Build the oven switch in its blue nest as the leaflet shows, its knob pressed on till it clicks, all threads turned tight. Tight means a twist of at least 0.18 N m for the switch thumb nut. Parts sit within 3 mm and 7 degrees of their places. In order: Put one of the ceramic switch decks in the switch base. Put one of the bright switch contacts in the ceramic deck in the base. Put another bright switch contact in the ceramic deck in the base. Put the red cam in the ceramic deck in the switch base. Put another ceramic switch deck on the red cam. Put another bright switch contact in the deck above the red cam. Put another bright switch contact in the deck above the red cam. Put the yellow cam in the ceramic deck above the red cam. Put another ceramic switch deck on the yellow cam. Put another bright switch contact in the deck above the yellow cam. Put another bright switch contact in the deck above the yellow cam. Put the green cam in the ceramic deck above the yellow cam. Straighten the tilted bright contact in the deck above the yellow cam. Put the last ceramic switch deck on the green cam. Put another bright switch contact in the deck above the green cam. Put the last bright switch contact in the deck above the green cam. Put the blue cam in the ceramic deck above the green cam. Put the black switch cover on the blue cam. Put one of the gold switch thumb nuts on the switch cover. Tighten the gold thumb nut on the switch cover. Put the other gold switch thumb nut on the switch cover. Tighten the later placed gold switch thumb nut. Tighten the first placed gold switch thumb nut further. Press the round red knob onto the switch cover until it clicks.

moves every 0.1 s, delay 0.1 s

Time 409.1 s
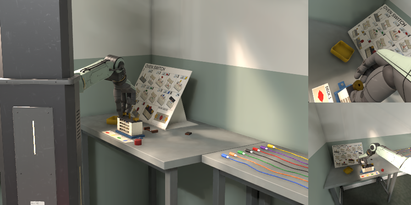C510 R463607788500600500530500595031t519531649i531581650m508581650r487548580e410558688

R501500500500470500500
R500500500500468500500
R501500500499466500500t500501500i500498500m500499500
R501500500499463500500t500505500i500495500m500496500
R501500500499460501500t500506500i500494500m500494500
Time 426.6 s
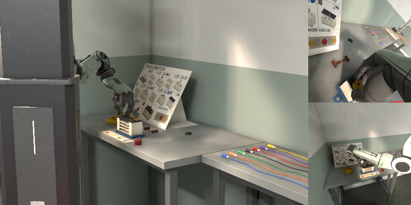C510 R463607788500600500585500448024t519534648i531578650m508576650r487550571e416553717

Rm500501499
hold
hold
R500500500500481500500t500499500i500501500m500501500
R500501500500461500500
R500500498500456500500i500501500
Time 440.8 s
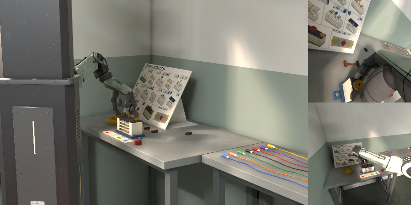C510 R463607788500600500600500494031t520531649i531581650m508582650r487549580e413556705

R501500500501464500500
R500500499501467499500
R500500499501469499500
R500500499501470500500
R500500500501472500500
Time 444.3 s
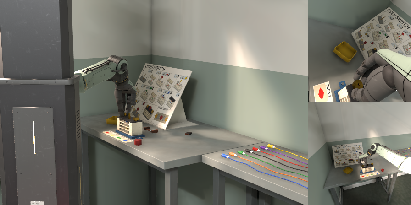C510 R463607788499600500533500594019t519537649i531575650m508575650r487550571e410558688

R499500501500527499500
R499500501500526500500
R499500501500526500500
R499500501500527499500
R499500501500529499500
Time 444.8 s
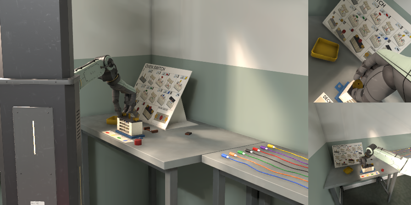C510 R463607788499600501574500567019t519537649i531575650m508575650r487550571e409558686

R499500501500530500500
R499500501499530500500
R499500501499532500500
R500500501499536500500
R500500501499538500500
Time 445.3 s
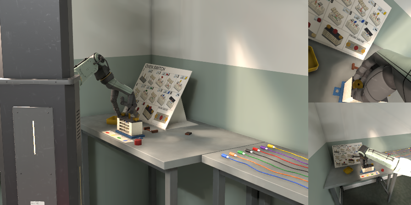C510 R463607788500600501599500515019t519537649i531575650m508575650r487550571e411558694

R499500502499541500500
R500500502499544500500
R500500501499535500500t501502499i500498499m500498499
R500500501499517500500t501500500i500501500m500499500
Rt500499500m500501500
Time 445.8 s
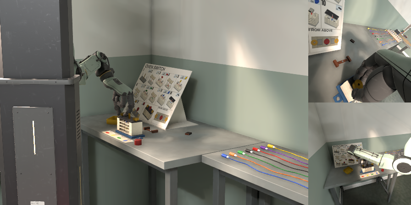C510 R463607788500600501586500449020t519536649i531575650m508575650r487550571e416554715

Rm500501500
Rt500499500i500502500m500501500
Rt500499500m500502500
Rt500497500i500504500m500504500
Ri500504500m500504500
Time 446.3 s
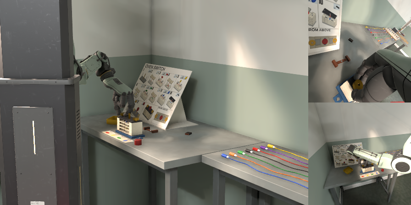C510 R463607788500600500586500448024t519535649i531577650m508577650r487550571e416553717

Ri500504500m500502500
Rr500500501
Rt501500500i499500500r500499504
Ri500499500r500499506
Ri500498500r500499506
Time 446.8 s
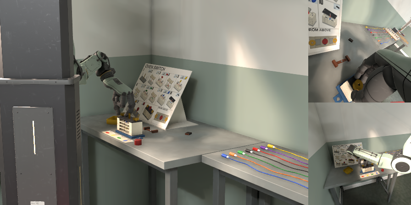C510 R463607788500600500586500448029t519532649i531581650m508580650r487549574e416553717

hold
hold
R500500500500481500500t500499500i500501500m500501500r500500501
R500500500500462500500
R499500498500457500500
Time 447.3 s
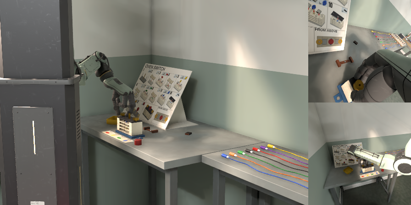C510 R463607789500600500594500466029t519532649i531580650m508581650r487548579e415554714

R499500498501459500500i500501500
R500500499501461500500
R500500499501465499500
R500500499501468499500
R500500499501470500500
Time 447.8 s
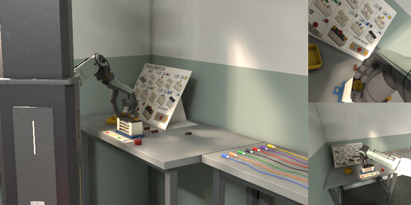C510 R463607788500600500593500537031t519532649i531581650m508581650r487548579e411558693

R500500499501471500500
R500500500501472500500
R501500500500473500500
R501500500500474500500
R501500499501474500500
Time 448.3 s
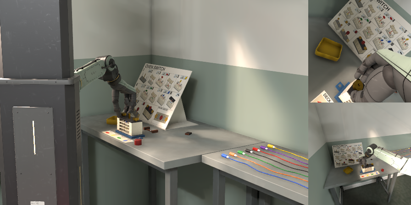C510 R463607788500600500561500579031t519532649i531581650m508581650r487548579e409558686

R500500499501474500500
R500500500500474500500
R501500500500474500500
R501500500500474500500
R500500500500471500500
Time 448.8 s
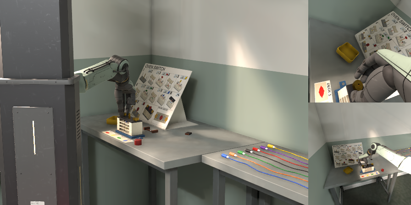C510 R463607788500600501516499599030t519532649i531581650m508581650r487548579e410558689

R500501500499468500500
R501500500499466500500
R501500500499464501500t500504500i500497500m500496500
R501501500499460501500t500505500i500495500m500495500
R501501500499457500500t500505500i500495500m500495500
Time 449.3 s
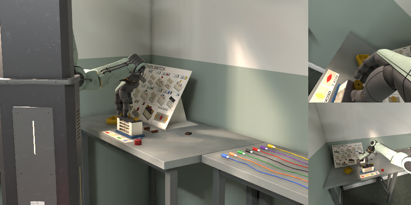C510 R463607788500600500454500589027t520534649i531579650m508579650r487548579e421556700

R501500500499455500500t499499500i500495500m500495500
R500501501499454501500i500495500m500495500
R500500501499467501500t499503499i500498499m500499499
R500501499499488500500t500507499i499497499m500499499r500500498
R500501498499513500500r500500496
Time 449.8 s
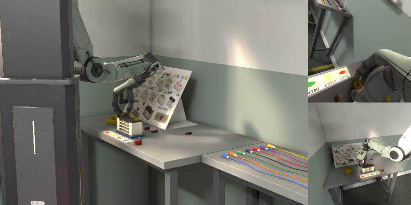C510 R464607789500600501407499537021t520535649i531576650m508573650r487548579e436550717

R499500498499534500500t500505499
R499501499499544500500r500500497
R499501500500546500500m500498499r500501497
R499500500500545500500t502504499i500497499
R499500499501540499500r500501498
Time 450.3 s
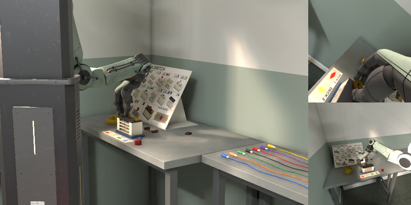C510 R464607788499600499450500587020t518536649i531576650m508574649r487549573e426555705

R499500499501537499500r500501498
R499500500500535500500t503505499
R499500500500532500500
R499500500501529499500
R499500500501528499500
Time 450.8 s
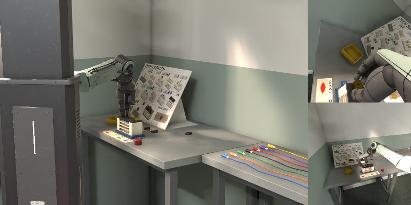C510 R464607788499600500513500599019t519536648i531575650m508574649r487550571e413558691

R499500500500527499500
R499500501500527499500
R499500501500527500500
R499500501501526500500
R499500501501526499500
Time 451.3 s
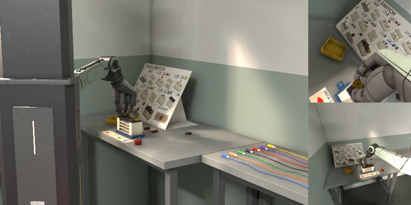C510 R463607788499600500559501581019t519536648i531575650m508574649r487550571e409558686

R499500501500528499500
R499500501500529499500
R499500502500530500500
R499500502500530500500
R499500501500533499500
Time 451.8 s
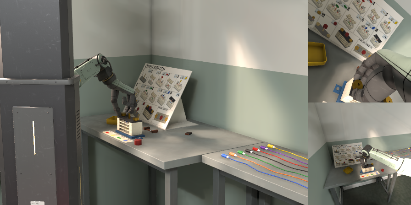C510 R463607788499600501592500539019t518536648i531575650m508574650r487550571e410558689

R499500501499536499500
R500500502499538500500
R500500502500541500500
R500500502500544500500
R500500501499536500500t502502500i500499500m500499500
